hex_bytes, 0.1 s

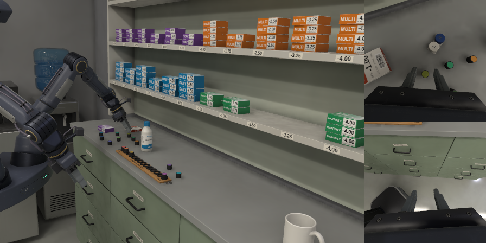R -319 452 1050, 37 87 33, 67 0 -74, 42. L -287 499 1919, 52 86 3, 5 0 -100, 42. Camera 548, 1 23 97, 100 -4 0

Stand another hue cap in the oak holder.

8008008008008008009F47DC8098468008008009F1
